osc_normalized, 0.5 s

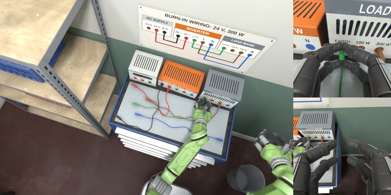R 504 -190 319, 77 0 -64, 0 -100 0, 18, tips 18 -17 146, 18 17 147, -18 17 146, -18 -17 147. L 682 38 58, 90 -2 -44, 0 -100 4, 0, tips 18 4 146, 18 -5 146, -18 -7 144, -18 6 144. Base. Camera 212 237 1141, 35 10 -93, 30 -95 1

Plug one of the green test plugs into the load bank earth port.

[0.008, -0.001, -0.003, 0.000, 0.000, 0.000, 0.72, 0.000, 0.000, 0.000, 0.000, 0.000, 0.000, 0.000, 0.000, 0.000, 0.000, 0.000, 0.000, -0.021, -0.008, -0.007, 0.052, 0.003, -0.001, 1.00, 0.000, -0.013, -0.019, 0.000, 0.019, -0.025, 0.000, 0.022, -0.027, 0.000, -0.019, -0.024, 0.004, 0.000, 0.000]
